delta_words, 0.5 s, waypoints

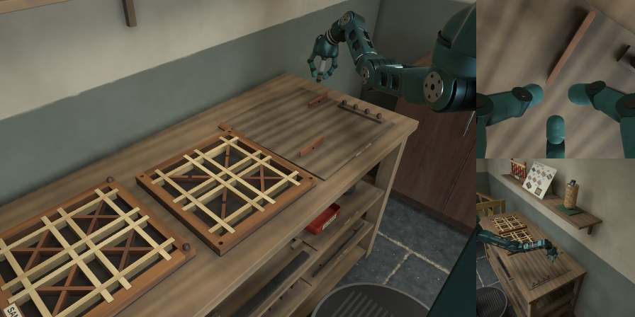R 310 605 1334, -9 99 9, 71 12 -70, 28, tips 0 -22 152, 19 11 152, -19 11 152. Base. Camera 745, 0 60 80, 100 0 0

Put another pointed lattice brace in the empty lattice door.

R down 77 open 1t500500500i501500500m500500500 B500500500
